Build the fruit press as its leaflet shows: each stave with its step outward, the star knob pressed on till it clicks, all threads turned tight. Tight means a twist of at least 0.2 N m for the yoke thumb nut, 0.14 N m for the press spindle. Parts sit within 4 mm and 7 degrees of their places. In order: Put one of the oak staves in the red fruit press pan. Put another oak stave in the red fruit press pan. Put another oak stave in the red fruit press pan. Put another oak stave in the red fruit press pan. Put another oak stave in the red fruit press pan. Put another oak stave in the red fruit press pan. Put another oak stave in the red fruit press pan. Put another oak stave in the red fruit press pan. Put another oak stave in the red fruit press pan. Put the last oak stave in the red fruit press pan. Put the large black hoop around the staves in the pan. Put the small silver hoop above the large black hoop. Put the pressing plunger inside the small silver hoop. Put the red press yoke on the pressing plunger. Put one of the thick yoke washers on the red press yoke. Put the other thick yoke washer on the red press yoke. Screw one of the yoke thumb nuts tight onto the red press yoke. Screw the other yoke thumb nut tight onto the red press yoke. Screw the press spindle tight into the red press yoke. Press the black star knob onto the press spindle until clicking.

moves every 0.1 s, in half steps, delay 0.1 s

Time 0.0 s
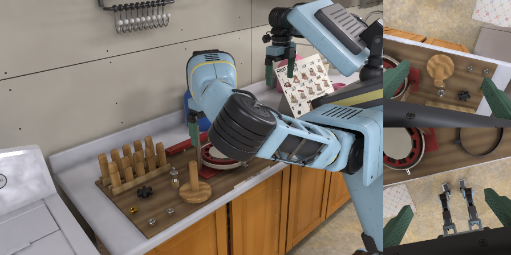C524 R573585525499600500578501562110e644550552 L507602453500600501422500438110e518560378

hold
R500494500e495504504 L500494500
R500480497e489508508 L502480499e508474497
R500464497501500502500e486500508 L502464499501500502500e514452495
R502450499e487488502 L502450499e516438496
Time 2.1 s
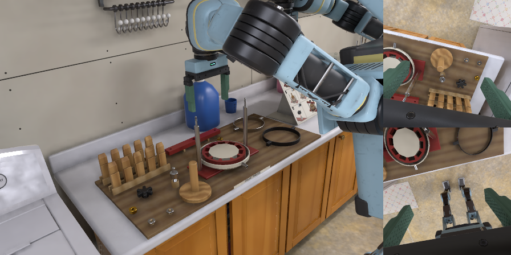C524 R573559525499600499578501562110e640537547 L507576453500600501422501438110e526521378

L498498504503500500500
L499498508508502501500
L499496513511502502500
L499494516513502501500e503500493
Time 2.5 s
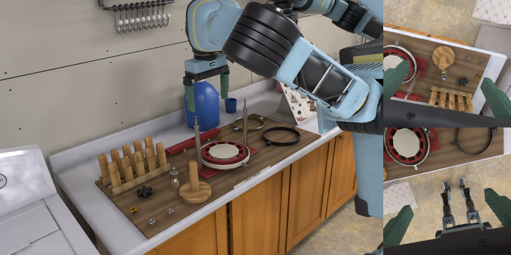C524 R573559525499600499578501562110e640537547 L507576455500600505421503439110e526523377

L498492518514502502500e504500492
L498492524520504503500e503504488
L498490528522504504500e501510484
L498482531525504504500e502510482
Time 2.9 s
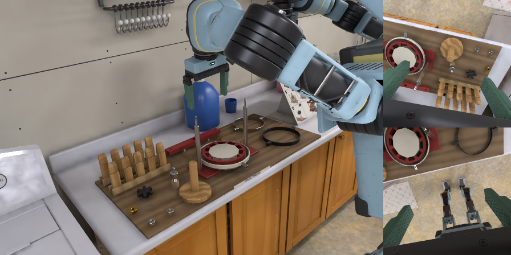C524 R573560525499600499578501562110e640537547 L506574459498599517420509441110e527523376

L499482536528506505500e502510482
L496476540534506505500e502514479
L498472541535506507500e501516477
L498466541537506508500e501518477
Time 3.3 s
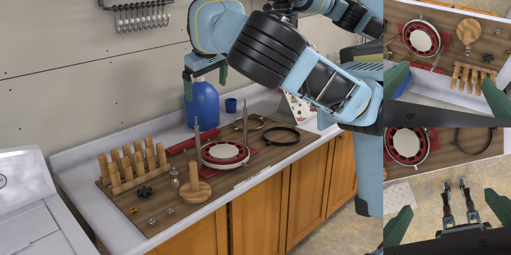C524 R573560525499600499578501562110e640537547 L506569468495591541417519448110e527526371

R500498500 L496456542540508508500e501518477
L496452542543508511500e499522478
L494444544545508514500e501524477
L492438540546506516500e499526478
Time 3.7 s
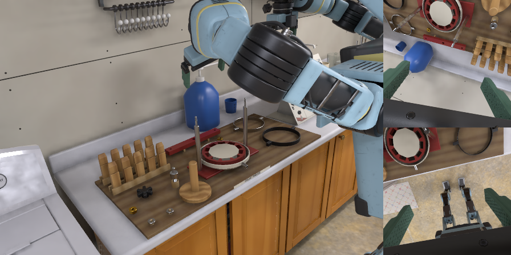C524 R573559525499600499578501562110e640537547 L505558477492574567412526461110e527530366

L490432534547506521500e498530477
L485420528549506527500e500528476
L481420521548506532500e499532478
L479418515546506540500e499534478
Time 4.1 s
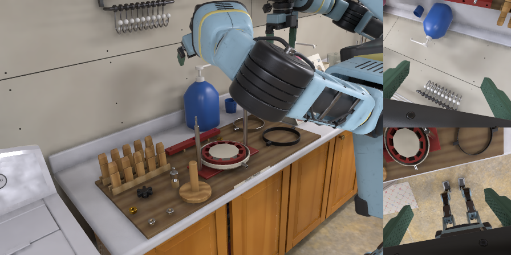C524 R573559525499600499578501562110e640536547 L502542484484543589406520473110e527536362

L477420506545504549500e498536480
L479422498541504554500e499532481
L483438493534502557500
L487454492525500558500
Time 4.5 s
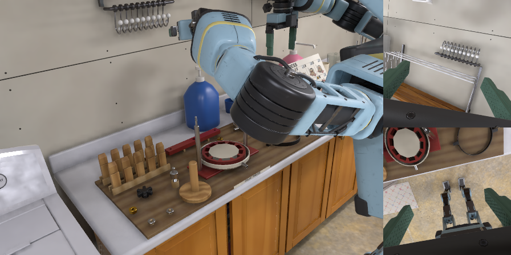C524 R573559525499600499578501562110e640536547 L498528484478511597403494478110e527541359

L496458491519500558500e497526492
L504464492517502557500e497524492
L513470491517504557500e497526492
L520474490516504560500e496524495
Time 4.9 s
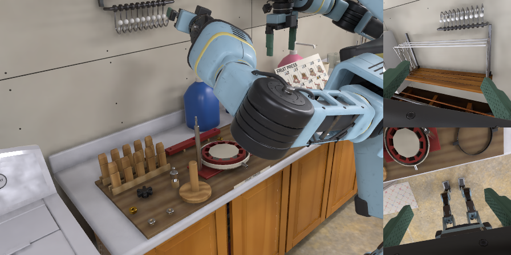C524 R573559525499600499578501562110e640537547 L498519482479487597414456476110e526547357

L529478492514506561500e495526496
L540482494514508564500e495526496
L549484492514508564500e493530500
L553488491514510564500e491532501
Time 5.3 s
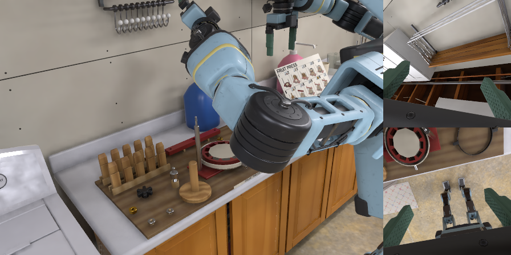C524 R573559525499600499578501562110e640537547 L506515480496469595445422472110e525554356

L560492491514512567500e489534505
L565498490514514567500e489530508
L566506492515514565500e485536513
L567510491516516567500e481536518
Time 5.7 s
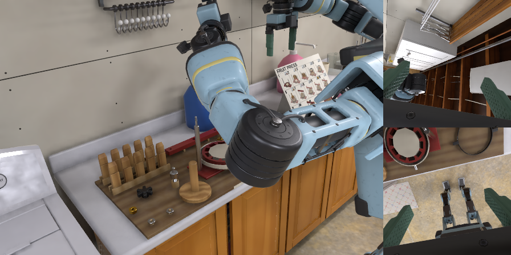C524 R573559525499600499578501562110e640536547 L520514478523463590486407466110e523561357

L567522494516518570500
L562530497515520568500
L558542502514522567500e473536541
L554552510512524565500e472528550
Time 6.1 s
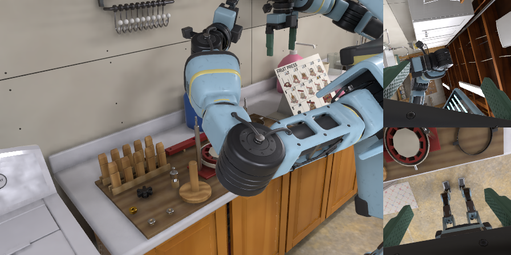C524 R573559525499600499578501562110e640537547 L532519477549471582522413456110e519567362

L552560517508526563500e470522558
L544570523503528559500e470516564
L539574526500528559500e472508567
L534576530498528558500e475500568
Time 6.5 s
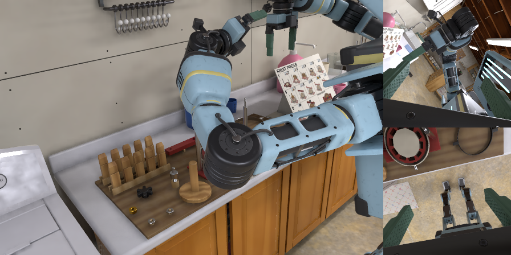C524 R573560525499600499578501562110e640537547 L543535481574499567551435443110e511572377

L528574529497526557500e479492570
L522576526493526555500e482486567
L513576525488524555500e485478565
L505570524488522555500e488472563
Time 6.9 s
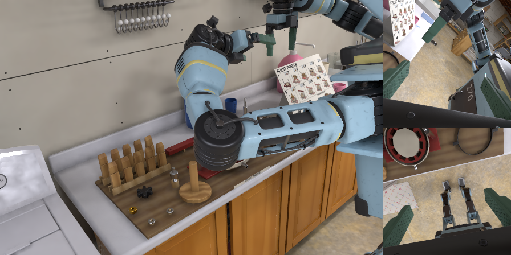C524 R573559525499600499578501562110e640536547 L548550487579530553560454435110e508571388

L498564521488522555500e492468560
L490558517487520554500e495464558
L483550514486518552500e499460553
L475544510483516549500e502460550
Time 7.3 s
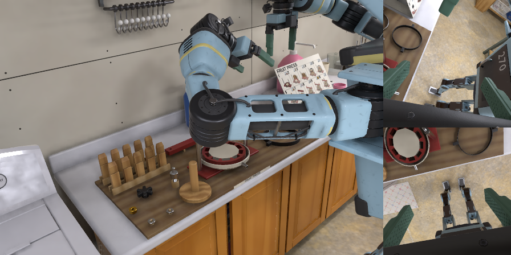C524 R573559525499600499578501562110e640537547 L546565491565568534565475428110e506562404

L470534509482514547500e506460545
L467526506484512546500e508458541
L466518505484510543500e509460536
L464514501485508541500e509464533
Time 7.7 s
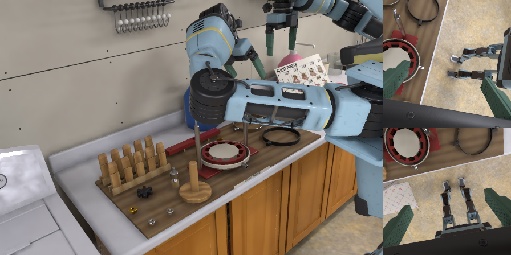C524 R573559525499600500578501562110e640536547 L539570493544587521564486424110e507556411

L466504500485506538500e510464527
L469500498485504533500e510466525
L472498498487504529500e510470525
L473494497490502527500e510472517
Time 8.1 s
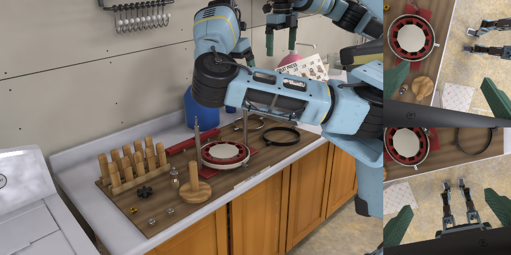C524 R573559525499600499578501562110e640537547 L531571492517598508563495422110e509547419

L476492498492502523500e509476513
L479492498491500519500
L484492499493500515500
L489496498495500511500
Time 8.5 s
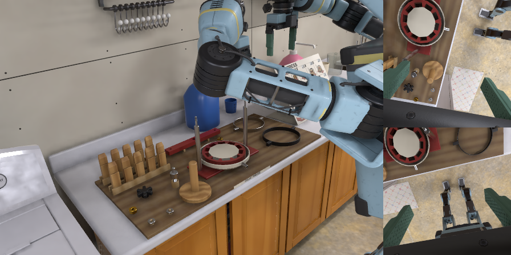C524 R573559525499600500578501562110e640536547 L527570492504600502563499422110e511543421

L493496497497500507500
hold
hold
hold
B502502500
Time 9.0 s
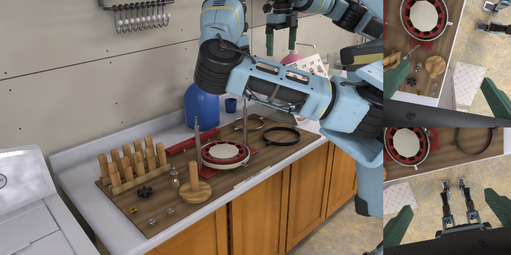C524 R573559525499600499578501562110e640536547 L526569492500600500563500422110e511542422

B507506500
B515512500
B522518500
B528524500
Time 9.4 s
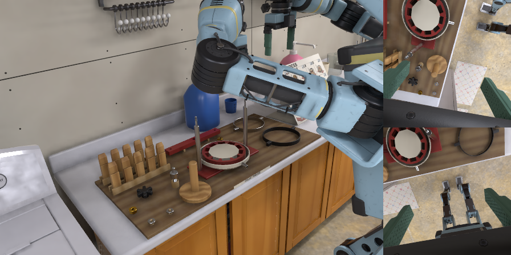C524 R569559526499600500578501562110e633536549 L522568492500600501563501422110e504542423

B534528499
B538531499
B541534500
B542535500
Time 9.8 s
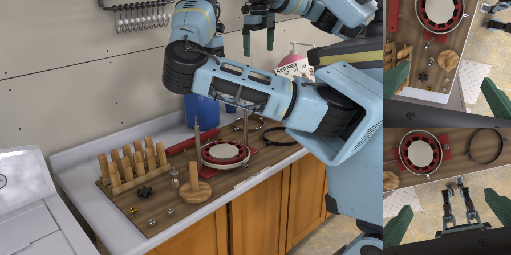C524 R552559530499600500578501562110e619536552 L505569496500600500563500422110e490542426

B542536500
B542535500
B540533499
B536530499
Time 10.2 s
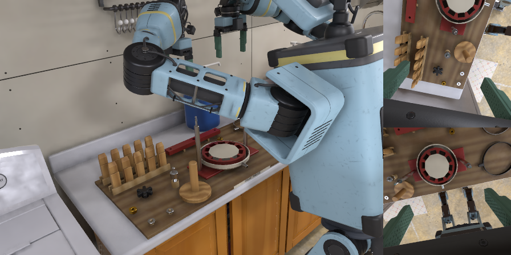C524 R528559534499600499578501562110e595536556 L481569501500600500563500422110e466542431

B531526500
B526521500
B520516500
B513511500
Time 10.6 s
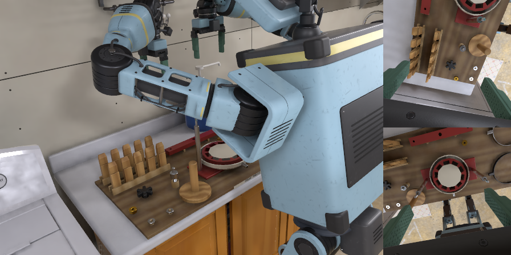C524 R510559538499600499579501562110e578536560 L463569505500600500563500422110e448542435

hold
L504498499
hold
hold
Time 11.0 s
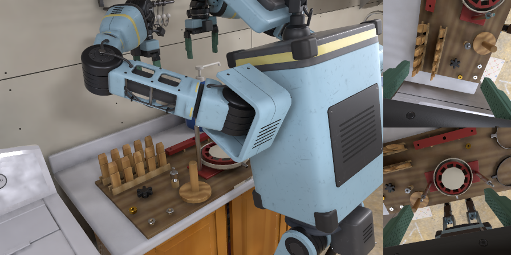C524 R506559539499600499579501562110e574536561 L459569506500600500563500422110e444542436

hold
hold
hold
hold
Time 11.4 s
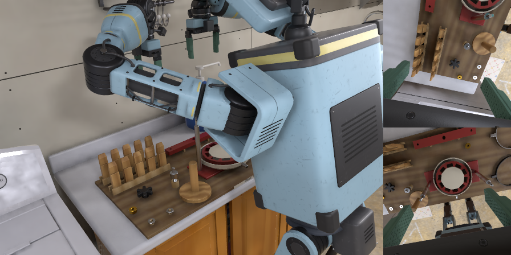C524 R506559539499600499579501562110e574536561 L459569506500600500563500422110e444542436

E499500
E486497
E461492
E428485
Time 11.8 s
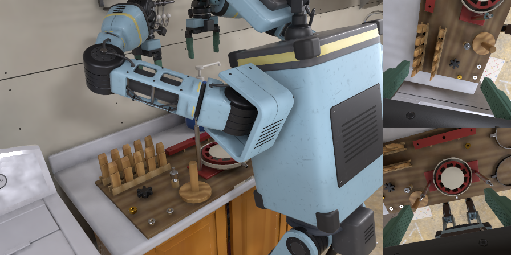C524 R506559539499600499579501562110e574536561 L459569506500600500563500422110e444542436

E395478
E370473
E355470
E352469
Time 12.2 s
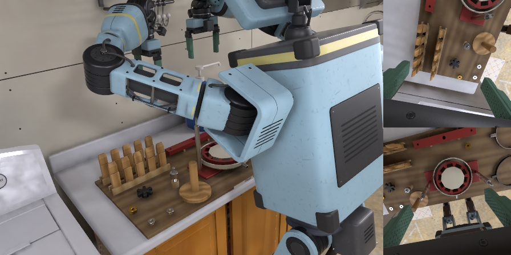C524 R506559539499600499579501562110e574536561 L459569506500600500563500422110e444542436

E362471
E383475
E414482
hold
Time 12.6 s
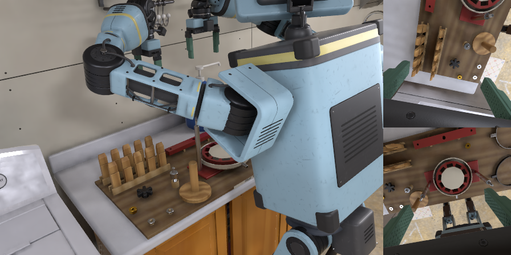C524 R506559539499600499579501562110e574536561 L459569506500600500563500422110e444542436

hold
hold
hold
hold
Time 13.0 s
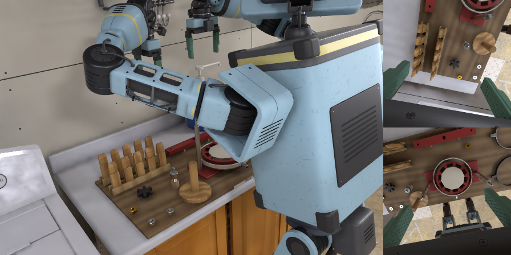C524 R506559539499600499579501562110e574536561 L459569506500600500563500422110e444542436

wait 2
E502500
E519505
E548513
E583523
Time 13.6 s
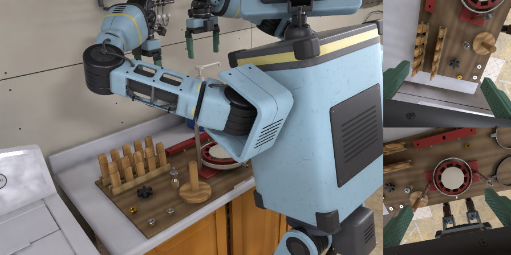C524 R506559539499600499579501562110e574536561 L459569506500600500563500422110e444542436

E613531
E630536
E632537
E618533
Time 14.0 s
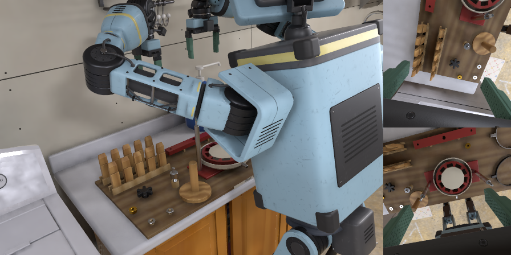C524 R506559539499600499579501562110e574536561 L459569506500600500563500422110e444542436

E589525
E553515
hold
hold
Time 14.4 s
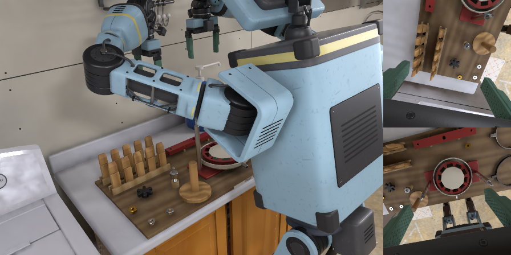C524 R506559539499600499579501562110e574536561 L459569506500600500563500422110e444542436

hold
hold
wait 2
R505484504500504500500e508482496 L499486507e506484505
R514468511500510500460e522462495 L498478516500500500460e514468508
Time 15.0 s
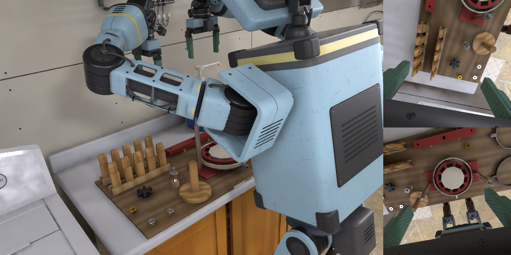C524 R506559539499600499579501562110e574536561 L459569506500600500563500422110e444542436

R542468531500518500460e554452509 L496492535500500500460e520464520
R569484552500528500460e587452525 L494522549500500500460e515482532
R587508564500536500460e615456532 L497558543500500500460
R593528566498542499461e619468530 L499584527500500500460
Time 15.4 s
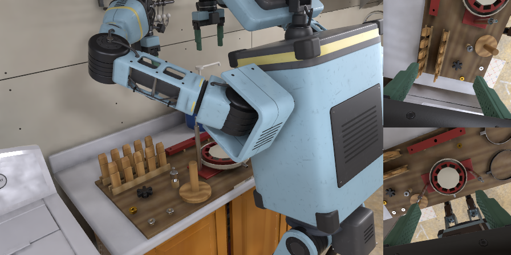C524 R514554545499600500586501551077e585527563 L458568512501600500563500422078e447536440

R594538562498546499500e614496534 L499600512502500501471
R592544557498548499500e608516534 L498608503
R592548557500550500500 L499610502500500500500
R593548560500552500500 L500612503
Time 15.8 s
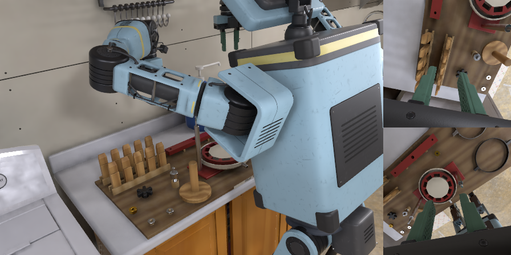C524 R534561559499600500598501520038e609525570 L458589516500600501563501422034e445544441

R591548559500554500500 L502608501
R589550558498554499500 L500608500
R591552556498554499500e592536503 L500602500
R589554558500552497500e587538497 L500592500
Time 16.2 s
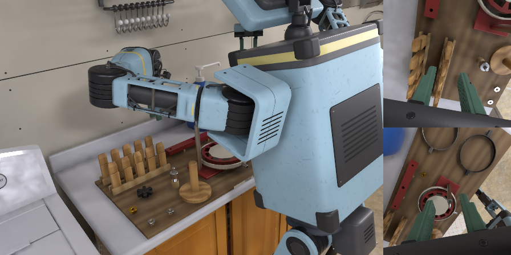C524 R556574574499600500597501475038e636535575 L458616517500600500563500422034e442558442

R586556555501550498500e583542494 L501564498
R585560554500548500500 L500536500
R582570552498544499500 L501518498
R577572548500542500500
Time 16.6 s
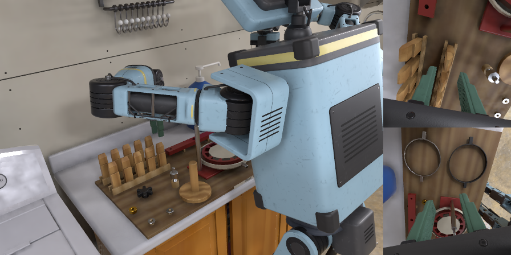C524 R575587586499600500581501441038e653546573 L458628516500600500563500422034e441563442

R563580540501536498500
R546582529501528498500 L500500500
R523562516500516500500
R506538505500506500500
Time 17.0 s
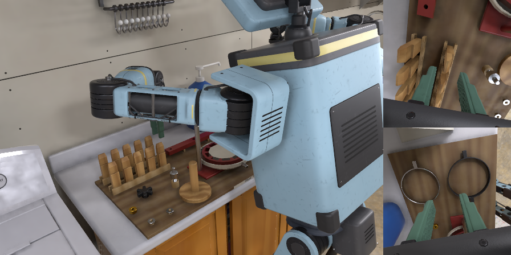C524 R588603594500600500564500423038e662555571 L458628517500600500563500422034e441563442

R500516500
R498506499
hold
hold
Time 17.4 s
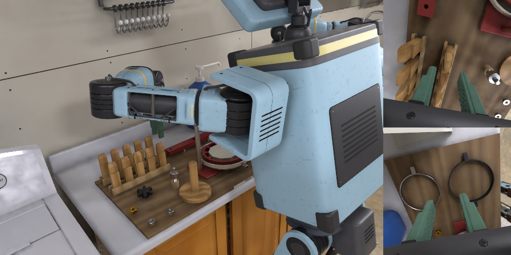C524 R588607594500600500563500422038e662556571 L458628517500600500563500422034e441563442

L500516500
L500534497500500500492
L501544496
L500546497
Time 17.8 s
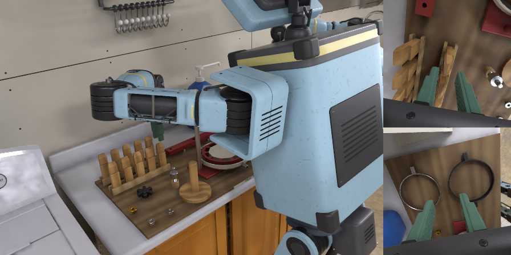C524 R588607594500600500563500422038e662556571 L458634516500600500563500422026e441565443

L501546498
L501544498
L500536500
L500530500
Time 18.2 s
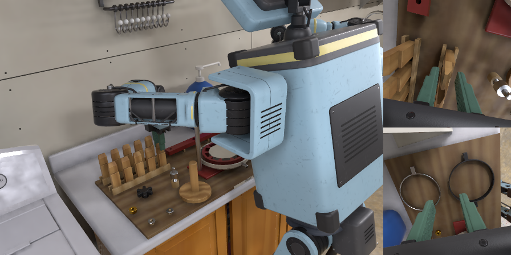C524 R588607594500600500563500422038e662556571 L458642516500600500563500422026e441569443

L500516500
hold
hold
L500500500500500500474
hold
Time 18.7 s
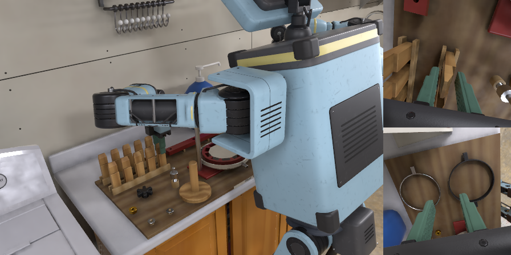C524 R588607594500600500563500422038e662556571 L458645516500600500563500422026e442571444

hold
hold
hold
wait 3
L500484500
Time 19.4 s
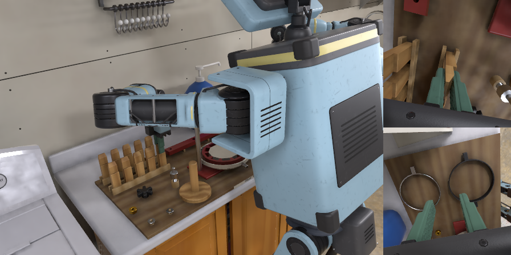C524 R588607594500600500563500422038e662556571 L458645516500600500563500422010e442571444

L500466500
L506442502500490500500
L519428508500478500500
L548428517500462500500
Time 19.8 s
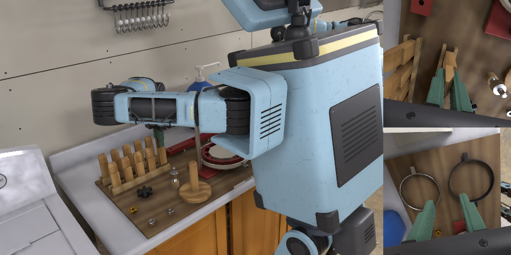C524 R588607594500600500563500422038e662556571 L460634517500600500569500427010e441566443

R502500501 L577440525498446499500e516464541
L595454532498434499500
L604464533500426500500
L605476532501420498500
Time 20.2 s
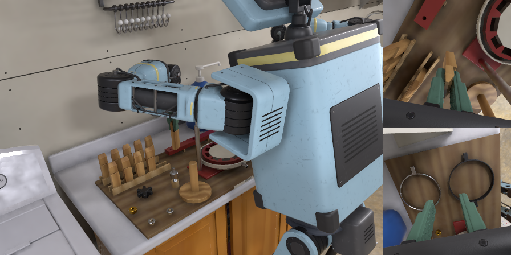C524 R588607595500600500563500422038e662555571 L479623523500600500594500466010e446560454

L604480533501418498500
L605484535500416497500e545478572
L605484535500416497500
L606488533500418500500
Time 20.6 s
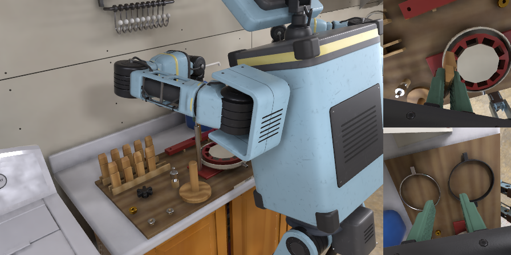C524 R588607595500600500563500422038e662555571 L498620529500600500598500519010e453557466

L606494533500420500500
L605506535501426498500
L598520531501434498500
L574542523501448498500
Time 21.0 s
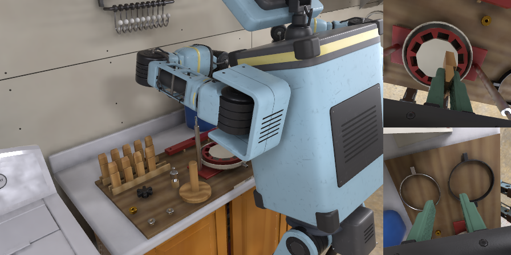C524 R588607595500600500563500422038e662555571 L521620537500600500572500569010e466554481

L546554516500464500500
L521548506500482500500
L506530502501494498500
L500516500
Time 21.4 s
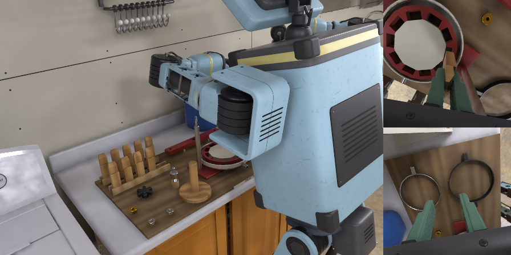C524 R588607595500600500563500422038e662555571 L530630540500600500555500584010e474560489

hold
hold
L500500500
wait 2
L497502500
L494504501
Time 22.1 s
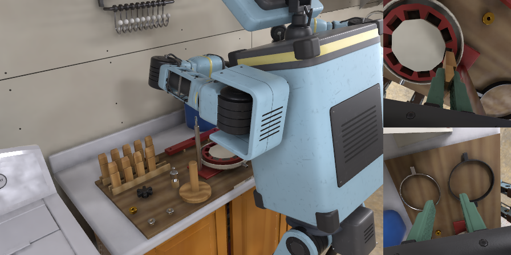C524 R588607595500600500563500422038e662555571 L529631540500600500555500584010e474561489

L494508501
L496510499
L497512500
L500512500
